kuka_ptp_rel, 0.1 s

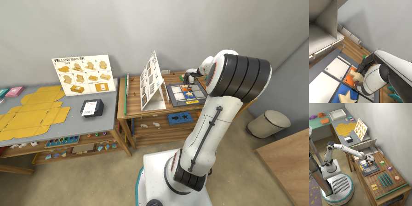R joints 31 18 102 25 37 -66, 644 -247 75, 0 -1 -100, 100 0 0, 30, tips 22 40 176, 34 91 178, 9 92 178, -14 61 80, -31 59 72. Torso joints 389. Base. Camera 18 143 652, 64 -10 -77, -16 -99 0

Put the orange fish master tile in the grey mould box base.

PTP_REL {A1 -0.01, A2 0.14, A3 0.11, A4 0.28, A5 -0.24, A6 -0.19}
GRIP(15.0)
